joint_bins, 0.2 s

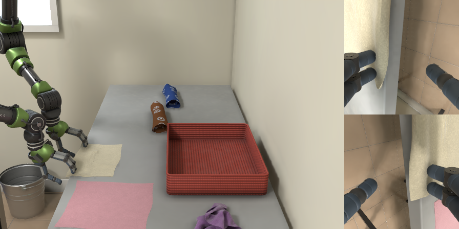R joints -45 -25 87 -2 -60 47, 289 -111 792, 67 -1 -74, 74 -1 67, 59, tips 0 -38 145, 12 38 146, -12 38 147. L joints -45 -25 86 -2 -60 45, 293 107 792, 67 0 -74, -74 1 -67, 58, tips 0 38 146, 12 -38 146, -12 -37 146. Torso joints 815. Base. Camera 677 -1503 1587, 0 93 -37, 100 0 0

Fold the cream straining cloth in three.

124 128 124 122 135 135 105 128 129 129 128 128 128 128 128 128 126 129 124 124 134 132 105 128 127 128 128 129 129 128 129 129 128 128 128 128
